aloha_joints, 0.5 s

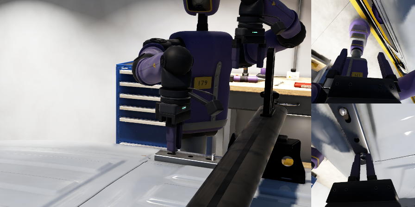R joints 84 35 -50 40 57 -105 -35, 465 -313 1039, 0 0 -100, 54 -84 0, 12. L joints 110 6 -68 80 103 -115 81, 327 -31 1191, 0 0 -100, 0 -100 0, 68. Torso joints 413. Camera 1215 -697 1295, -89 40 -20, 41 91 2
[1.917, 0.101, -1.189, 1.398, 1.802, -2.011, 1.406, 1.00, 1.463, 0.606, -0.870, 0.706, 1.000, -1.831, -0.604, 0.18, 0.413]

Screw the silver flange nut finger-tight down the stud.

[1.920, 0.100, -1.187, 1.396, 1.803, -2.013, 1.406, 1.00, 1.453, 0.613, -0.853, 0.732, 0.991, -1.839, 0.511, 0.00, 0.412]
